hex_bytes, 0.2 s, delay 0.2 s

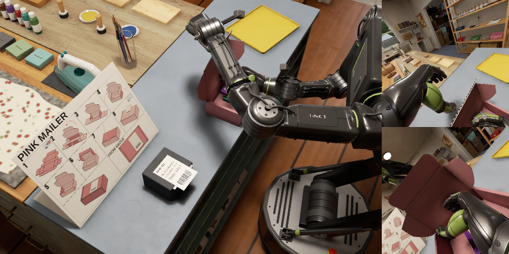R 118 990 971, -95 4 -31, -31 1 95, 52, tips 15 14 124, 21 80 126, 4 80 125, -13 81 122, -28 83 110. L 48 841 1034, 17 92 35, 46 24 -86, 70, tips 15 -4 124, 21 -89 125, 4 -89 126, -12 -90 122, -27 -90 109. Base. Camera 1955, -1 79 61, 100 1 0

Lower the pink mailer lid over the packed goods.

80080080080080080074780080080080080080080080080080080080080080080080080080080080080045D800800800800800800800800800800800800800800800800800800
